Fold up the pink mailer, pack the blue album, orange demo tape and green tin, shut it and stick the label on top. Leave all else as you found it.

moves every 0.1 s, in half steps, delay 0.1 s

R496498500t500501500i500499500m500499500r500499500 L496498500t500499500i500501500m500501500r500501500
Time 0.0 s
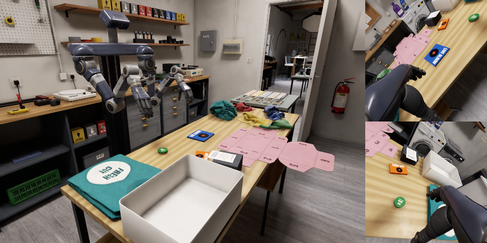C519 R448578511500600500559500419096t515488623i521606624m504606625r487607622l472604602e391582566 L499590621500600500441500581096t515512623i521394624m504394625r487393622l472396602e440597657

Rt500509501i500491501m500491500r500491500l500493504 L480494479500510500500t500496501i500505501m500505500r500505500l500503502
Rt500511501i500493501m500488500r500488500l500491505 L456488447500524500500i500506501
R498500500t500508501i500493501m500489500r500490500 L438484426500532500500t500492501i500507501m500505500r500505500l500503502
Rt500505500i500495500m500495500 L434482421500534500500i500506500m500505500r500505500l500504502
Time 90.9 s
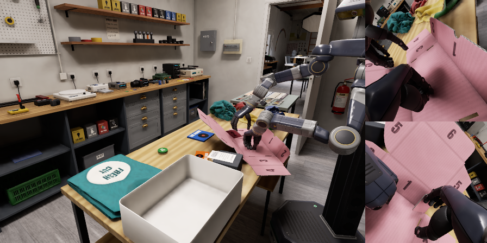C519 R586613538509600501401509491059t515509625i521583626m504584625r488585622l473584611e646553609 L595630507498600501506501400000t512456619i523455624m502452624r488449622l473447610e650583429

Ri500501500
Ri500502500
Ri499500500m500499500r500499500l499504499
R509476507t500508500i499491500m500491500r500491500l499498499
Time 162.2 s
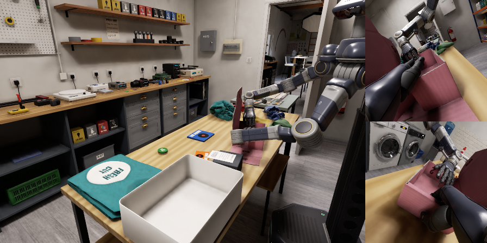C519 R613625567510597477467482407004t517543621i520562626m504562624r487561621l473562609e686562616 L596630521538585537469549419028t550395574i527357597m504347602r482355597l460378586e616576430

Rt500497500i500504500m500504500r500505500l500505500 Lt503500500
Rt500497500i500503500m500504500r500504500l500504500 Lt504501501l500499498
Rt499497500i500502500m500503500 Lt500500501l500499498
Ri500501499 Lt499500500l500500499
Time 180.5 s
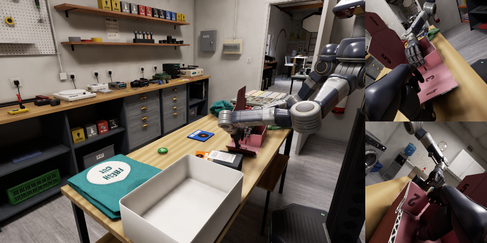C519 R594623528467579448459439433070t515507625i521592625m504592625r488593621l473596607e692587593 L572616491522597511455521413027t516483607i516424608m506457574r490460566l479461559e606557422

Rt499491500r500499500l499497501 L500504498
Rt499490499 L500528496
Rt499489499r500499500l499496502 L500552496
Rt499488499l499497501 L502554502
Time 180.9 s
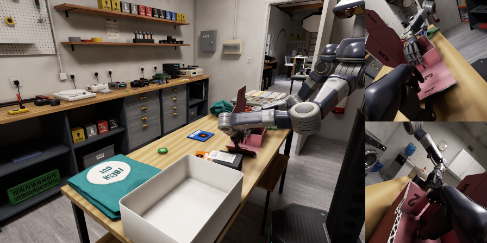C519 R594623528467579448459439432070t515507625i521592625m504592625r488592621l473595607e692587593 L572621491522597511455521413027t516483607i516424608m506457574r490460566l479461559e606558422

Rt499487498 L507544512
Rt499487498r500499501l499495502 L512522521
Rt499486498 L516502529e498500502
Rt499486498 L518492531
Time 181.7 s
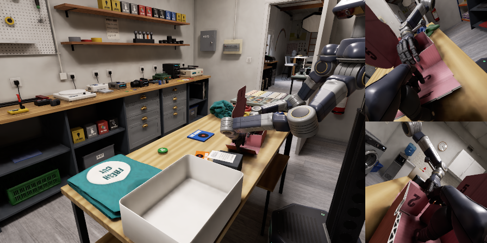C519 R594623528467579448459439433072t515504625i521592625m504592625r488592622l472594608e692587593 L577627499522597511455520413022t516480607i517428608m506457574r490460566l479461559e607562426

Rt499484497 L502490504t500503500i500505500
Rl500496501 L504488506i501505500
Rt500484497r500500499 L505484508i501505500
Rt500484497r500501499 L505486508i501505500
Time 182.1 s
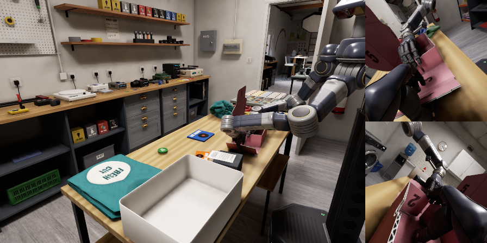C519 R594623528467579448459439433073t515504624i521592625m504592625r488592622l472594608e692587593 L577624500522597511455521413022t516482607i518433608m506457574r490460566l479461559e607562425

Rt500485497r500501500 L505492508i500505500
L504494506i500505500
Rt500487497l499497501 L504494506i500505500
L504494506i501505500
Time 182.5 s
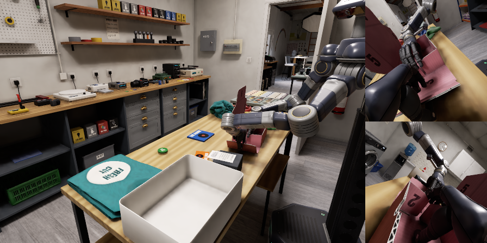C519 R594623528467579448459439433073t515503623i521592625m504592625r488593622l472594607e692587593 L578622501522597511455521413019t516482607i518439608m506457574r490460566l479461559e607562425

Rt501487498 L505494508i501505500
Rt501487498 Li501505500
Rl500495501 L504498504i500505500
Rl500494502 Lt500499500i500501500
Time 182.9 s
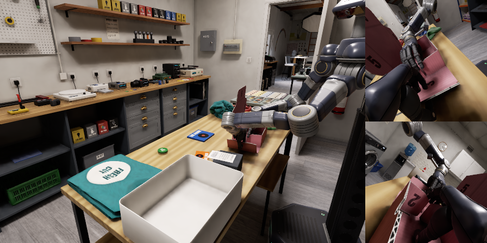C519 R594623528467579448459438433073t515503623i521592625m504592625r488593622l472595607e692587593 L578622502522597511455521413016t516482607i519445608m506457574r490460566l479461559e606561425

Lt500494499i500503497m500500499r500500499l500500499
Rl500494502 Lt501488497i502508494m500500497r500500497l500500498
Rl500491503 L502498502t502483495i503513491l500500497
Ri500501500l500490503 L502486502t501486496m500500497r500500497
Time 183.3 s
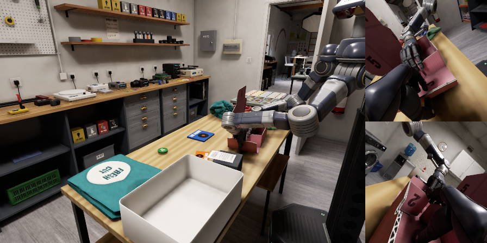C519 R594623528467579448459438433073t515503623i521592625m504592625r488593622l473594607e692587593 L579622502522597511455521413005t517474605i520451604m506457572r490460564l479461558e607561425

Ri500501500 L502470504t502486496i502512495m500500497r500500497l501499498e495484492
Ri501500500l500489503 L505462508t502485494i502512494m500500497r500500497l501499498e493480490
Ri500499500 L507460512m500500497r500500497l501499498
L509460515t502486491i503513490m500500497r500500497l500500498
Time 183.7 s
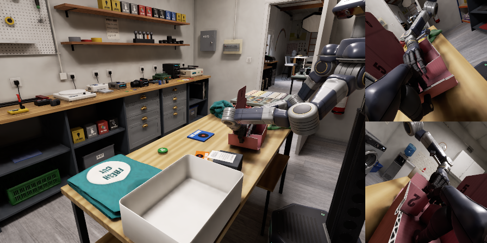C519 R594623528467578448460438433074t515502623i521592625m504592625r488593622l473593608e692588593 L579616503522597511454520413000t517468608i520455605m506457568r490459563l479460556e606559424

Rl499489503 L511458519t502486490i503513489m500500497r500500497l500500498
L514460525m500500497l500500498
L516464529
L518466533t502486489i503514488m500499498r500500497l500500498e490486505
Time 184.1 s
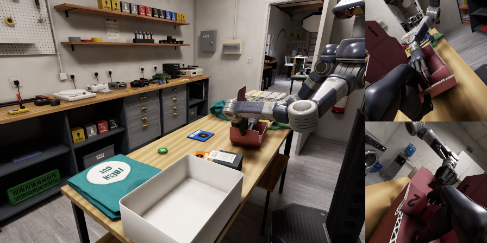C519 R594623528466578448460438433074t515502622i521592625m504592625r488593622l472592608e692588593 L582607507522597511454520414000t517468608i520454606m506457565r490458561l479459554e604556423

L518468533e490486507
Rl500489502 L512478521e494492504
L505488508m500499499r500500497l500499499
hold
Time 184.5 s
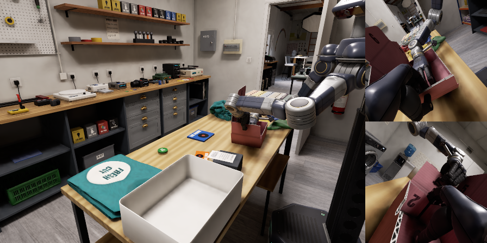C519 R594623528466578447460438433074t515502622i521592625m504592625r488593622l473592608e692588593 L585603513522597510454520414000t517468608i520454606m506455563r490457561l479459552e603554425

Rl499491502
R502512502l499492502 Lr500499497
R502494502 L500496500
R504470502t500497500i500496500m500496500r500497500l500493502
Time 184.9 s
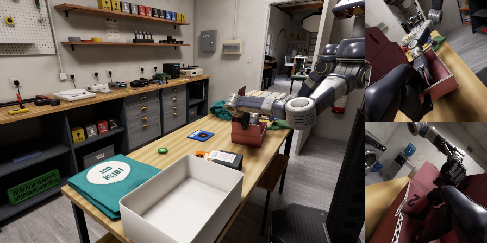C519 R594623528467579448459438433075t515502622i521592625m504592625r488593622l472585609e692588593 L585603513523597511454521414000t517468608i520454606m506455563r490456559l478459551e603554425

R506458506502500498500t500512502i500488500m500488500r500489500l500499500 L500500500
R509460513504502496500i500488500m500488500r500489500l500502499e498476532 L502504500
R512472523510502493500t500513502i500488500m500488500r500489500l500505499
R514484533513502491500t500510501i500488500m500488500r500488500
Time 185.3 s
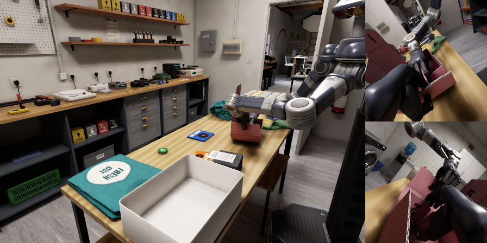C519 R595615530469581451457442431056t515509624i521580625m504581625r488583622l472584609e692584598 L584603513522597511455521413000t518467608i520454606m506454563r490456558l478459551e603554424

R517492537515500491500t500510500i500495500m500495500r500489500
R517494539515500491500t500509500i500495500m500494500r500498500
R517492539515500491500t500500499m500499500r500499499e501462536
R517492539515502491500t501505499i500494499m500497499r500498499e499460536
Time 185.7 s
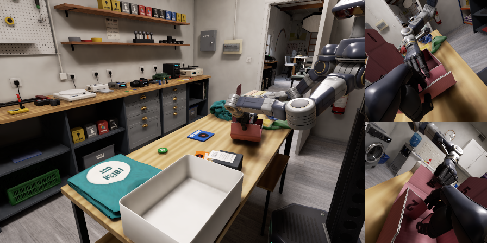C519 R598613539475588460453453425037t515520625i521573626m504572626r488574622l472587609e693577606 L584603513522597511455521413000t518467608i520454606m506454563r490456558l478459551e603554424

R517494539515502491500t501512497i500491498m500496498r500497499e498462532 Lt501487490r500501498
R517494537515500491500t501512498m500497499e498462528
R516500533515500491500t500509498m500498499r500498500e496464524
R516506527515502491500t500505499i500496499m500499500
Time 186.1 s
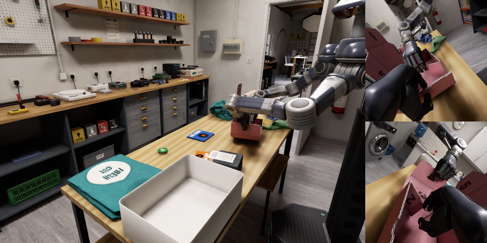C519 R602612547481594471449466421021t516530622i521565624m504568624r488572621l472587609e693568613 L584603513522597511455521413000t518467608i520454606m506455563r490456557l478459551e603554424

R514512525515502491500t500509498i500491498m500493499
R512516521515500491500r500498500
R511518519515500489500t501507498i500494499m500493499
R511518519515502491500t499491504i500506503m500501502r500498500l500497500
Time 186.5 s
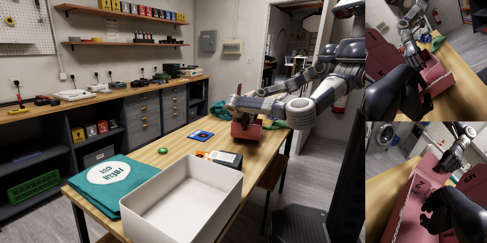C519 R605616553488598483447479418006t516538620i521556622m504562623r488570621l472587609e692562617 L585603513522597511455521413000t518467608i520454606m506455563r490456557l478459551e603554424

R513520519515502491500t499492504i500504503m500499502r500496500l500496500
R513520519515500491500t499494504i500502503m500498502l500496500
R511520519515500491500t500501501i500497501m500496501r500496500l500496500
R511520515515502491500t500504500i500495500m500495500r500496500l500496500
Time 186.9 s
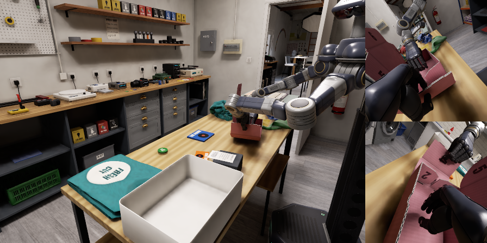C519 R608620558495600494445493417013t515531624i521560626m504560625r488566621l473582609e690558619 L585603513522597511455521413000t518467608i520454606m506455563r490456557l478459551e603554424

R509520511512500493500t500505500i500493500m500494500r500496500l500496500e484486503
R506520506i500493500m500494500r500496500l500496500e490496499
R502520504502500500500t500504500m500494500r500496500l500496500
R502520502t500504500i500496499r500496500l500496500
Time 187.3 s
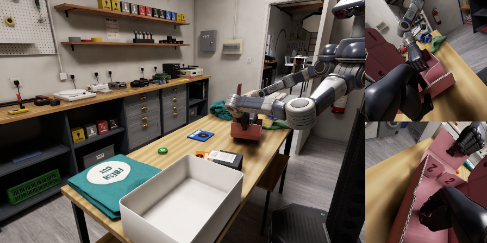C519 R609625561500600501444500417002t515536625i521553626m504553626r488561621l473577609e687555620 L584603513522597511455521413000t518467608i520454606m506455563r490456557l478459551e603554424

R502522500t500504500i500498499r500496500l500496500
R504522500t500504500r500496500l500496500
R504520502t500503499i500498499m500499499r500493500l500493500 Lt500488490i504515486
Rt501511496i499494498m500498498l500486500
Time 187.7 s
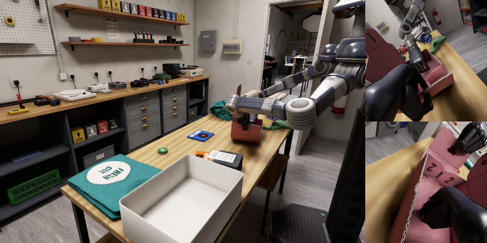C519 R609628560499600500444499417000t515539625i521551625m504550625r488556621l472572609e687557619 L585604513523597512455521413000t517467608i520453607m506455563r490457556l478459551e603555425

Rt502518492i499490496m501496497l500482500
Rt502519492i499489496m501496498
hold
R506518504
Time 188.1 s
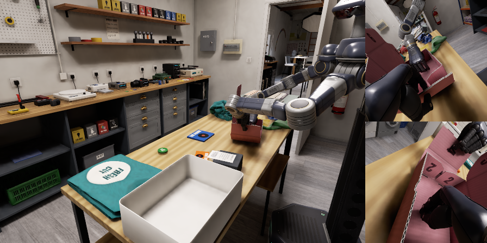C519 R609628560499600500444499417000t515543623i522550625m505549624r488551621l472554610e687557619 L585604513523597512455521413000t517467608i520453607m506455563r490457556l478459551e603555425

Ri498490495
R508520503
hold
R506522506t502513495i498492497m500497499
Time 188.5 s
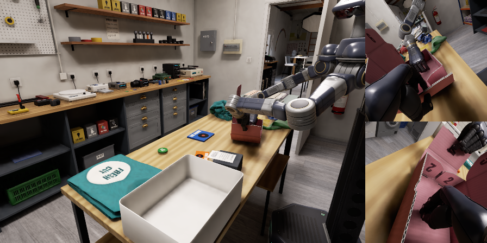C519 R609628560499600500444499417000t514543623i522550625m505549624r488551621l472553609e687557619 L585604513523597512455521413000t517467608i520453607m506455563r490457556l478459551e603555425

R506522506t501504498i499497499m499500500
Rt501500500i500499500m499501501 Li504516485
Rt501501499i501500500
Rm500501500
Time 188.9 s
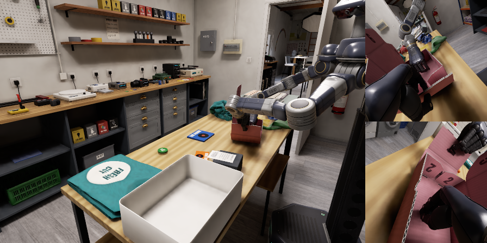C519 R609628560499600499444499417000t514540624i521549625m504549625r488551621l472553609e687558618 L585604514523597512455521413000t517467608i520453607m506455563r490457556l478459551e603555425

Rt501505498i500498499m500499499
Rt502513495i499494497m500498498 L498490496498498502500
R506522506t503518493i499491496m501496498 L500492504498492502500
R506524506 L503494512500486500500
Rt503517494i498491496 L505496516500484500500
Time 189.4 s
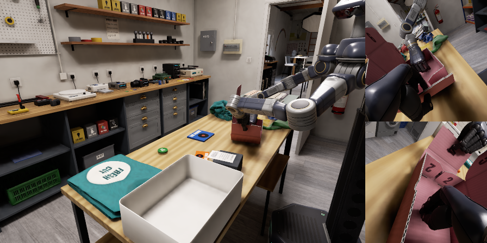C519 R608629560499600500444499417000t514543623i522549625m504549624r488551621l472553609e687558618 L586605515522597512458521412000t517467608i520453607m506455563r490457556l478459551e603555424

Rm500496498 L507494518500484502500
R508518503 L510486521
R506520506t503514494 L512482527500496500500
R504522506t504515493 L513482535e485490517
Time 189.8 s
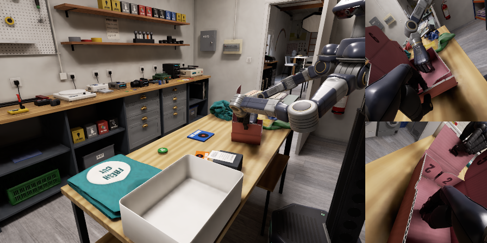C519 R609629560499600500444499417000t513544623i521549625m504549625r488551621l472553609e687558618 L587604519520597514465520409000t517468609i520454606m506455563r490456556l478458551e605556423

L517482543498498500500e480484524
L517486547486498503500e468468534
L517490545475498508500
L510494527480498507500
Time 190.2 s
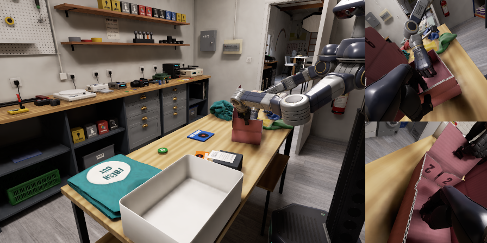C519 R609630560499600500444499417000t513544623i521549625m504549624r488551621l472553609e687558618 L591601527518598506464512407000t517468609i520455605m506455562r490456556l478458551e600552429

hold
hold
hold
hold
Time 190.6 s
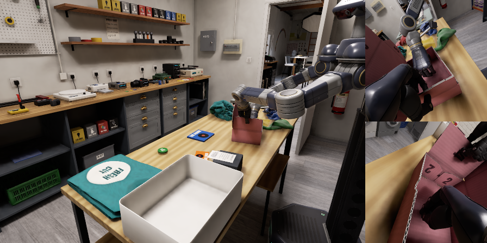C519 R609630560499600500444499417000t513544623i521549625m504549624r488551621l472553609e687559618 L592601529515599500464506407000t517468609i520455605m506455562r490456556l478458551e596548433

R507522508 L502498502t500492494i502508493
Lt500499499i500501499r500500501
Lt500501500i500499501r500500501
Lt500503499i500498501r500501500
Lt500504499i499496501r500500499
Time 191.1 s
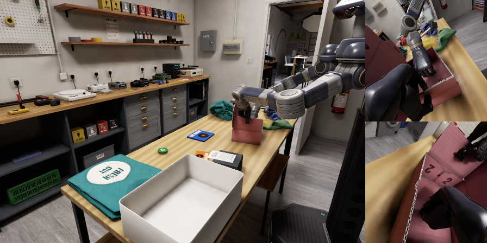C519 R609630560499600500444499417000t513544623i521549625m504549624r488551621l472553609e687559618 L592600529516599501465506407001t516470610i520454606m506455562r490455557l478458551e597548433

L500500502t500505498i498489501m500501502r500501501l500501501
Lt500511497i497479501m500503505r500502504
Lt500512498m500503506r500505506l500502505
Lt500509497i499488501m500500507r500503506l500501504
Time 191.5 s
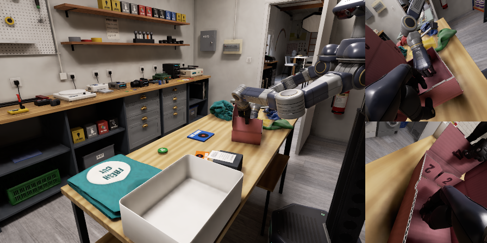C519 R609630560499600500444499417000t513544623i521549625m504549624r488551621l472553609e687559618 L592600529516599501465506407017t516480608i518438607m506457566r490457559l478459552e597548433

Lt500505497m500499506r500500502
Lt500501497i500498500m500499505r500500502l501500502
Lr500500502
L502498502t500500497r500501503l501500502
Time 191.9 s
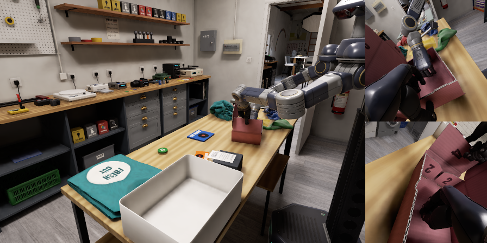C519 R609630560499600500444499417000t513544623i521549625m504549624r488551621l472553609e687559618 L591600529516599501465507407025t517484607i517431608m506457573r490459564l478461557e597548433

Ll500500502
L500490498t500501497
L497476492
L495466486t501501498l500500501
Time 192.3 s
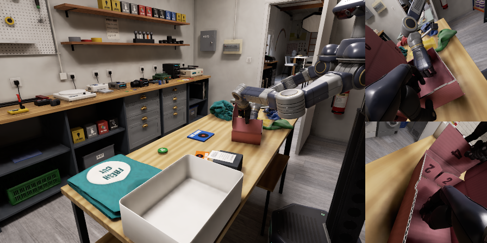C519 R609630560499600500444499417000t513544623i521549625m504549624r488551621l472553609e687559618 L591599529516599501465507407023t517482606i517430607m506457574r490460566l478461559e597548433

L492464478
L485470463t500501499e506482473
L478484443t500500501e515488459
R506524506 L471496428t500498500e521498454
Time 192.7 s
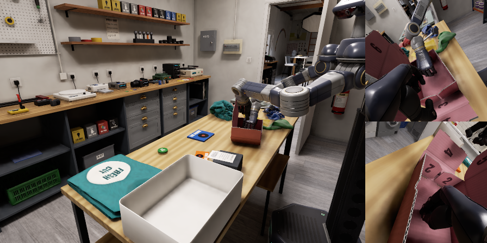C519 R609630560499600499444499417000t513544623i521549625m504549624r488551621l472553609e687559618 L589592522516599501465507407022t517481606i517430607m506457574r490460566l478461559e597544429

L470498422t500495500e525502454
L475498438e520502466
L488500469e509500485
Le500496498
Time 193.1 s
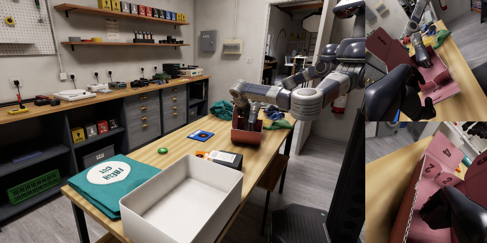C519 R609630560499600500444499417000t513544623i521549624m504549624r488551621l472553609e687559618 L583592507516599501465507407018t517477606i517430607m506457574r490460566l478461560e602544419

hold
hold
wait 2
L500500504
hold
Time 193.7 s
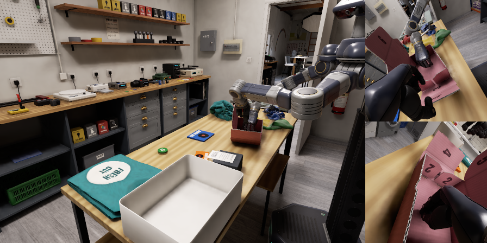C519 R609630560499600500444499417000t513544623i521549625m504549624r488551621l472553609e687559618 L583592507516599501465507407017t517476606i517430607m506457574r490460566l478461560e602544418

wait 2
Lt500500501i499499502m500500501
Lt500504508i499493510m499499510r500500503l501501501
Lt501516516i500480517m499491530r499500521l502504511
Lt501528516i501473514m498464546r497477548l500493536
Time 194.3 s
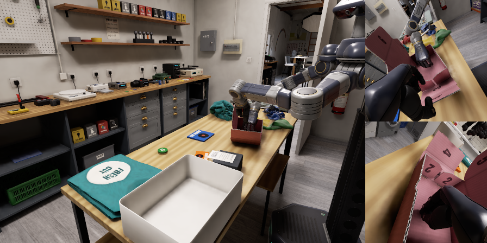C519 R609630560499600500444499417000t513544623i521549625m504549624r488551621l472553609e687559618 L582592507516599501465506407019t517477608i516428611m506457576r490460567l479461560e602544419

Lt498530509i501474506m499442539r497444551l495462547
Lt497521502i503488501m499448521r498440533l490435531
Li502496500m499470504r500455508l493448509
Rt503515493 Li503498499m500489499r501483498l498472495
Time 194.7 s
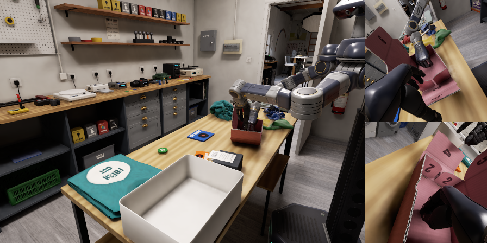C519 R609630560499600500444499417000t513544623i521549625m504549624r488551621l472553609e687559618 L582592507516599501465506407093t516509624i518396625m504405626r487414623l475428609e602544419

Ri499492497 Lm500496499r500491498l501489495
L500500494502500500500t500492501i501509501m500507500r500505499l501510503
L494502478508498501500t500484501i501510500m500512500r500511500l500505503
R507524508 L489504465512498503500t500485501m500512500
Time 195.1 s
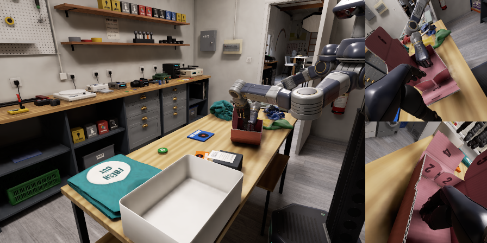C519 R609630560499600500444499417000t513544622i522548625m504549624r488551621l472553609e687559618 L582592507516599502465507407096t515510624i520401626m504396625r488396622l472401605e602544418

Rt504516494i498492496 L489504461512498503500t499488500i501503498m500512500r500512500l500505502
L489504463512498503500t499495500i500507499m500510500r500510500l501507502
L487504463512500503500t500495500i500504500m500505500r500505500e528514474
L487504463512500503500i500505500m500504500r500503500
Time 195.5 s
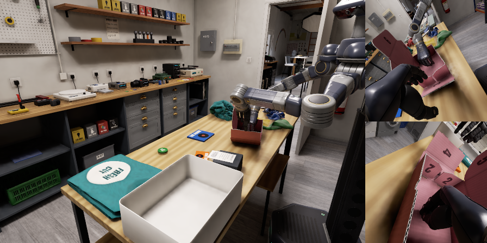C519 R609630560499600500444499417000t513544623i521548624m504549624r488551621l472553609e687559618 L580593499514598511466515407067t515493624i521410625m504412625r488412622l472411609e609549411

L487506463512498503500t500497500i500501500m500501500l500501500
L487506463512498503500t500488500i500506500m500504500
L487504463512498503500t500498500i500501500m500501500
L492516473508498503500t500502500i500501500
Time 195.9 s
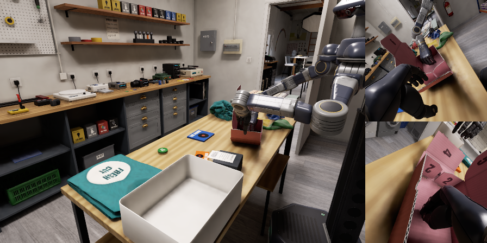C519 R609630560499600500444499417000t512544623i520548624m504549624r488551621l472553609e687559618 L577594491511597521467524409058t515488625i521415626m504416625r488415622l473413609e615553407

L500538494504500502500m500499500e510516499
L505556510
L505560516
L505560516t500501500
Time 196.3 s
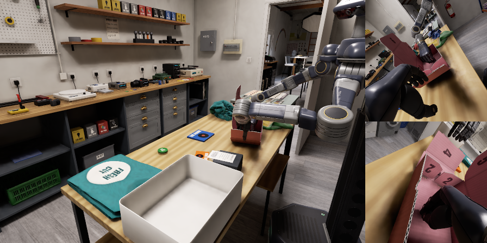C519 R609630560499600500444499417000t512544623i520548624m504549624r488551621l472553609e687559618 L576601488510596526467528410058t515490625i521416626m504416625r488415622l473413609e618557406

L505560514e503522514
R505522508 L507550520
L512530533504500498500
L517514543508500497500
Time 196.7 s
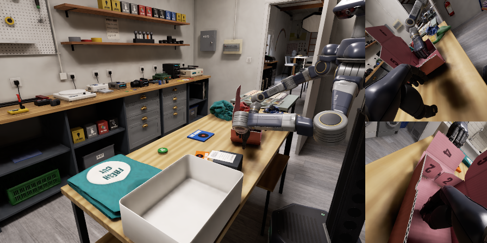C519 R609630560499600500444499417000t512544623i520549624m504549624r488551621l472553609e687559618 L577614491510596526467528410059t515490625i521416626m504416625r488415622l473413609e619563409

L517508545508500497500
L517504547512500497500t500498500i500501500m500501500r500503500l500502500
L517496547520500495500t501489500i500505500m500503500e505522518
L517490547525500492500t501478497i500511499m500506499
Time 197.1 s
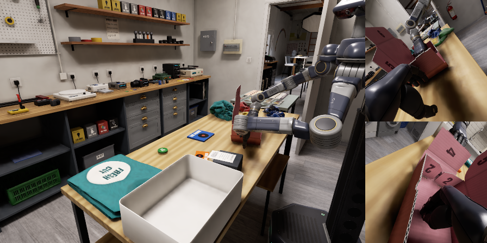C519 R609630560499600500444499417000t512544623i520549624m504549624r488551621l472553609e687558618 L581616501513594533468535412059t515490625i521416626m504416625r488415622l473414609e620568414

L520486553527500490500t502474495i500514498m500508498
L522484557523500490500t499508500i500497500m500499500
L520486551t499517502m500495501
L517488545504500500500m500493502e495504510
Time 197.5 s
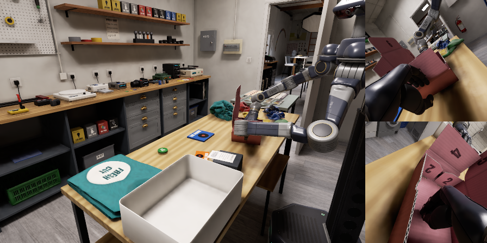C519 R609630560499600500444499417000t512544623i520549624m504549624r488551621l472553609e687558618 L585613512519585549471553420029t516470622i521427624m504423624r488418622l473416609e622574419

L517488545m500495501e491500509
L517492543498500500500e489498511
L515496541494500502500e487496511
L513500539494498502500e487496513
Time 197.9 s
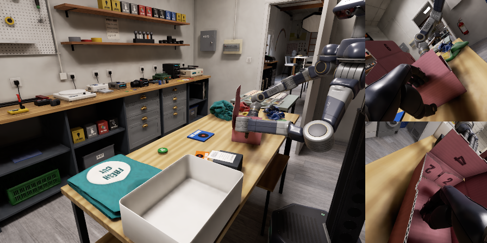C519 R609630560499600500444499417000t512544623i520549624m504549624r488551621l472553609e687559618 L589610522519584550471554421054t515488624i521419625m504417626r488418622l473416609e620575421

L515502539494500502500
L515504541492500503500i500497500
L515506541490500503500
L512508533488500505500t500497500i500501500m500500501r500502500l500503500
